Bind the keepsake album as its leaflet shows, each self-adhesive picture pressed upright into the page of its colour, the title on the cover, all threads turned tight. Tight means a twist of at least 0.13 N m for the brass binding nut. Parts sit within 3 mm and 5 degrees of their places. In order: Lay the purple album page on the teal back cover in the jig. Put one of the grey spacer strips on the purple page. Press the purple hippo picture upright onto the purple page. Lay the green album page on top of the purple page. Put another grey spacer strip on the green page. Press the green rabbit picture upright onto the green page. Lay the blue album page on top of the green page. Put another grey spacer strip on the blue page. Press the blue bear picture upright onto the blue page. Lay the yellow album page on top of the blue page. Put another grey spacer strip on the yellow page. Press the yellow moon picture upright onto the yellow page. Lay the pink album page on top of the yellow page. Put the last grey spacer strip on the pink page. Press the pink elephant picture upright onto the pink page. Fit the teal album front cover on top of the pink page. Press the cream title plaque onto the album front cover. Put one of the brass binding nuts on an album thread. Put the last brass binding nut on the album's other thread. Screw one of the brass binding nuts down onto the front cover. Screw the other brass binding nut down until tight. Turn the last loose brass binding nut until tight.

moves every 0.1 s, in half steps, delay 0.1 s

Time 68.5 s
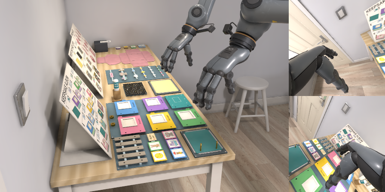C525 R536596530501600499416500446096t517487622i529606624m506607625r482607621e597484588 L547579423499600500585500553096t517513622i529394624m506393625r482393621e643521386

hold
Rm500498500
Rm500481499r501490501
Rm500456486r504458495
Ri500499500m500445464r505437468
Rm500459458r503449449
Rm500482470r501478455
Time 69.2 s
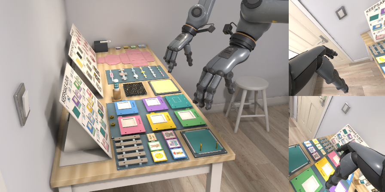C525 R536596530501600499416500446075t517487622i529605624m506553600r487550603e597484588 L547579423500600500585500553096t517513622i529394624m506393625r482393621e643521386

Rm500495487r500497477
Rm500498494r500500492
Rm500500495
Lm500502500
Lm500519499r501511502
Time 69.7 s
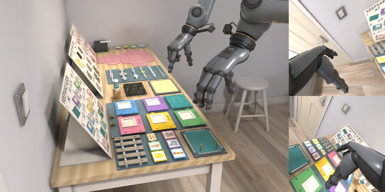C525 R536596530501600499416500446071t517487622i529605624m506544575r487540567e597484588 L547579423500600500585500553096t517513622i529394624m506393625r482393621e643521386

Lm500544486r504542495
Li500501500m500555464r505563468
Lm500541458r504551450
Lm500518470r501523457
hold
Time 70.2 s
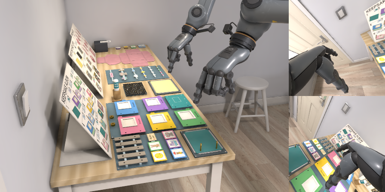C525 R536596530501600499416500446071t517487622i529605624m506544575r487540567e597484588 L547579423500600500585500553071t517513622i529395624m506454586r487460582e643521386

Lm500501494r500501493
Lm500500495r500499495
B500500497
B500500490
B500500478
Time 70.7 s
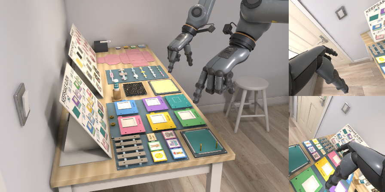C525 R536596530501600500416500447071t517487622i529605624m506544575r487540567e597484589 L547579424499600500585500553071t517513622i529395624m506456575r487460567e643521386

R501500502 B500500467
B500500457
R501500506 L499498507 B500500448
B500500440
B500500434
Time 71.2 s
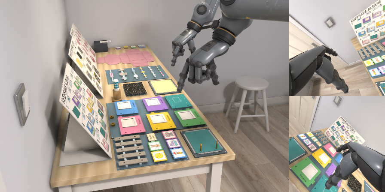C525 R544596555501600500408500462071t517487622i529605624m506544575r487540567e614483602 L536579449500600500593500538071t517513622i529395624m506456575r487459567e625521395

B500500429
B500500425
R503500501 L501500502 B500500421
B500500420
B500500419
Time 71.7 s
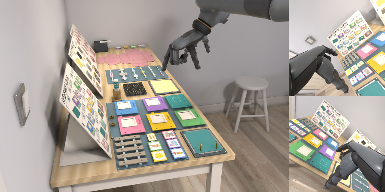C525 R564596588501600499401501486071t517487622i529605624m506544575r487540567e640483614 L530579487500600500599500513071t517513622i529395624m506456575r487459567e604521410

B500500421
B500500423
B500500428
B500500434
B500500441
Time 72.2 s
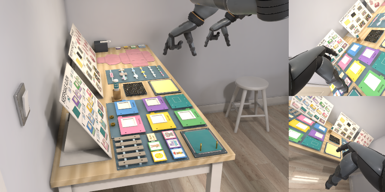C525 R599596619500600499402500517071t517487622i529605624m506544575r487540567e683483621 L535579534500600500598500482071t517513622i529395624m506456575r487459567e581521441

B500500449
R499498498 L498500496 B500500458
B500500468
R497498499 B500500478
R496498497 L498500496 B500500488
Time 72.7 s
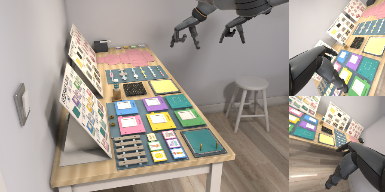C525 R618596630500600499405500532071t517487622i529605624m506544575r487540567e701483619 L542579555500600500595500468071t517513622i529395624m506456575r487459567e574521456

R496500497 L497500495 B504500501
B514500516
B528501533
R488502499 L488506499 B541502548
R481504498 B550503556
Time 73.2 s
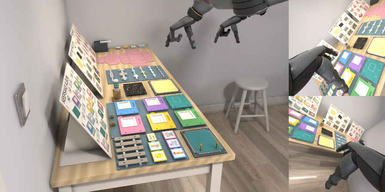C525 R604595628499600499403499526071t517487622i529605624m506544575r487540567e691484622 L533578548499600500596501473071t517513622i529395624m506456575r487459567e570521454

B553503557
B550502554
R505496497 B542502545
B530501532
B515500515
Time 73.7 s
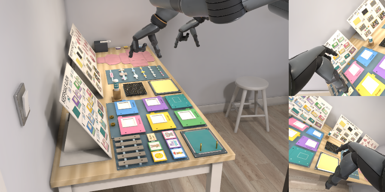C525 R550596616501600499400501506071t517487622i529605624m506544575r487540567e640484627 L496580523500600500600500493071t517513622i529395624m506456575r487459567e555521438

R515498504 L515492504
hold
hold
hold
L492504497
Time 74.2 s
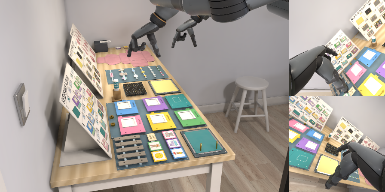C525 R550596616500600499400500505071t517487622i529605624m506544575r487540567e633484627 L497579522499600500600501494071t517513622i529395624m506456575r487459567e553521436

hold
hold
R504498500
hold
hold
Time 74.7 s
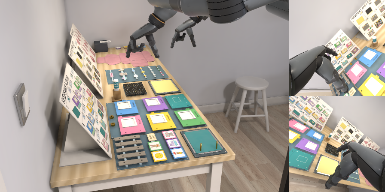C525 R549596615500600499400500505071t517487622i529605624m506544575r487540567e633484627 L496579522500600500600500494071t517513622i529395624m506456575r487459567e553521436

L500502500
L504504503505498496500
L513506509512494492500
L524506518518492487500
L533508527525488482500e505512496
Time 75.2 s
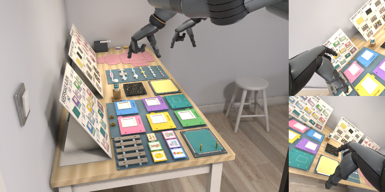C525 R548596615500600499400500505071t517487622i529605624m506544575r487540567e632484627 L498580523504600506600497497071t517513622i529395624m506456575r487459567e553522435

L540508532531484477500e506514495
L547506538535480472500e510522493
L551502542541474465500e512528492
L555494547547470458500e515532490
L556484549552464451500e519536489
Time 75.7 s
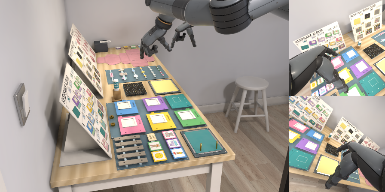C525 R549596615500600499400500505071t517487622i529605624m506544575r487540567e632484627 L511581535525588540594469510071t517513622i529395624m506456575r487459567e555528434

L554472549555458443500e521538488
L551460547556454436500e525540488
L543450544557450429500e529544486
L531438534558446422500e533546486
L517430523558444413500e537548485
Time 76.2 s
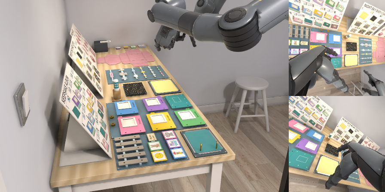C525 R549596615500600499400500505071t517487622i529605624m506544575r487540567e632484627 L525569549533534588553416513071t517513622i529395624m506456575r487459567e561538431

L502424510559442401500e542550487
L487426495559442390500e548552488
L474432482558444384500e552552489
L463442464557448378500e556552491
L453454447558454371500e562552491
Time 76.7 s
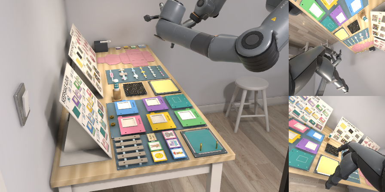C525 R549596615500600499400500505071t517487622i529605624m506544575r487540567e632484627 L519545547471471591453421460071t517513622i529395624m506456575r487459567e576554427

L443470432562458364500e565550493
L438486416565462361500e571548495
L438504401570470358500e575544495
L441522389577474359500
L448540381583478361500
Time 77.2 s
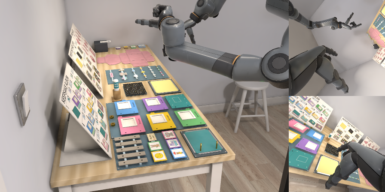C525 R548596615500600499400500505071t517487622i529605624m506544575r487540567e632484627 L501545522421503562446546429071t517513622i529395624m506456575r487459567e594565425

L451554373589480365500
L446554377585476380500e564522500
L436548398566470405500e536510501
L435546424545470423500e511504504
L446554451533476429500e500502504
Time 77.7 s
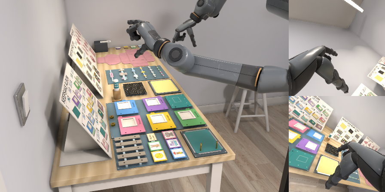C525 R549596615500600499400500505071t517487622i529605624m506544575r487540567e633484627 L487558495431538561531592478071t517513622i529395624m506456575r487459567e606569424

L466560474524486429500
L485562487516494431500e492498502
L499558483497500442500e489496496
L505548469472508460500e482488482
L506534453454516473500e477480469
